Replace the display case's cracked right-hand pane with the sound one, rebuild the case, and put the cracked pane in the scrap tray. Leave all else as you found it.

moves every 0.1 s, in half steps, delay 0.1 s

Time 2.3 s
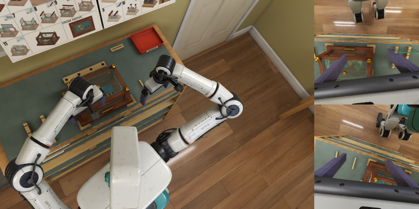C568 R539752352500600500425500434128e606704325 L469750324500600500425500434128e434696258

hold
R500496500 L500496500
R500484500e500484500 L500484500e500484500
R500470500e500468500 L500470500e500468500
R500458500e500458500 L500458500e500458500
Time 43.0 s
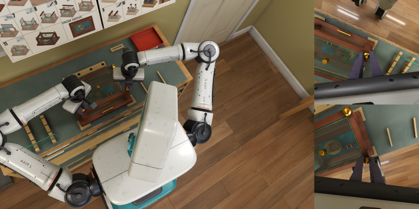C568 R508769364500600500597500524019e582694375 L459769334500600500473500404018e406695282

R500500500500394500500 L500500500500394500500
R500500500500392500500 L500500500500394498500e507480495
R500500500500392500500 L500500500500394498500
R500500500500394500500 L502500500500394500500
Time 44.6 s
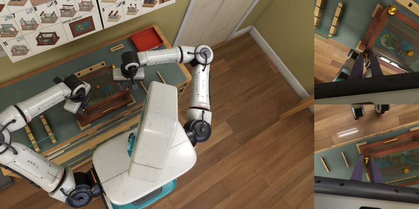C568 R508769364500600500405500468019e582707379 L459769334500600500519500598018e416675278

R500500500500400500510 L500500500500400500510
R500500500500438500508 L500500500500438500508
R500500500500478500500 L500500500500478500500
hold
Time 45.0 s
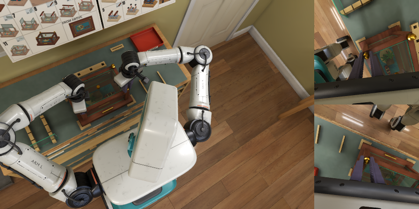C568 R508769364500600500431500427027e581709379 L459769334500600500471500596028e420671278

hold
hold
R500500500500508500500 L500500500500508500500
R500500500500546500500 L500500500500546500500
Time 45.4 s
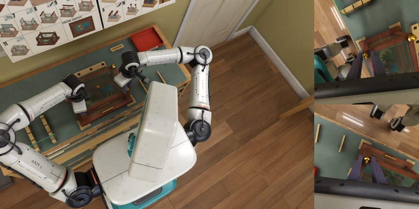C568 R508769364500600500429500429027e581709379 L459769334500600500474500596026e419672278

R500500500500586500500e502488498 L500500500500586500500
R500500500500602500500 L500502500500602500500
R500500500500606500500 L500502500502606500500
R500500500500606500500e503484496 L500500500500606500500
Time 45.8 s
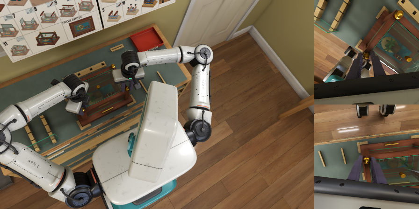C568 R508769364500600500400500492027e582707379 L459769334500600500543500590026e414678279

R500498500500606500500 L500500500500606500500e484524502
R500500500500606500500 L500500500500606500500
R500500500500606500500 L500500500500606500500
R500500500500606500500 L500500500500606498500
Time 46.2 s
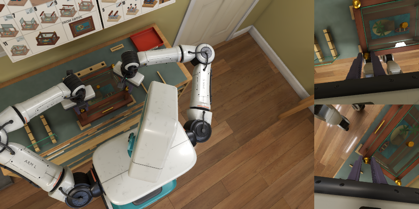C568 R508769364500600500419500559027e582704378 L459769334500600500591500541026e412682279

R498500500500606502500e503482494 L500500500500606500500e488520502
R500500500500606500500 L500500500500606500500
R502500500500608500500 L500500502500606500500
R500500500500608500500 L498500500500606500500e492520503
